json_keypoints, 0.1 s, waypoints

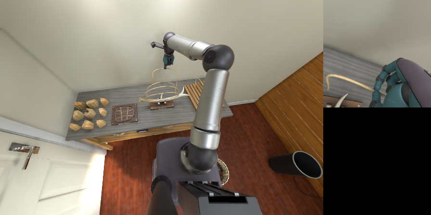R 679 127 294, -35 9 -93, 93 -11 -36, 0, tips 18 36 106, 20 51 108, 6 45 63, -10 43 56, -22 42 51. Base. Head 0 60. Camera 10 154 865, 50 0 -87, 0 -100 0
{"arm": {"points": [721.2, 116.3, 406.0, 669.5, 127.6, 297.9, 688.0, 125.4, 290.7], "thumb": [18.0, 36.4, 106.3], "index": [20.4, 51.2, 107.9], "middle": [6.3, 44.8, 62.7], "ring": [-9.8, 42.9, 55.5], "little": [-21.9, 42.2, 50.6]}, "base": [0.0, 0.0, 0.000], "head": [0.001, 1.048]}

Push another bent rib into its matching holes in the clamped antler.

{"arm": {"points": [689.1, 166.3, 351.1, 628.7, 167.9, 246.9, 646.7, 169.4, 238.4], "thumb": [18.9, 40.5, 104.8], "index": [20.7, 47.2, 105.2], "ring": [-9.9, 43.1, 55.2], "little": [-21.5, 42.2, 50.6]}, "base": [0.9, -0.1, -0.001], "head": [-0.004, 1.038]}
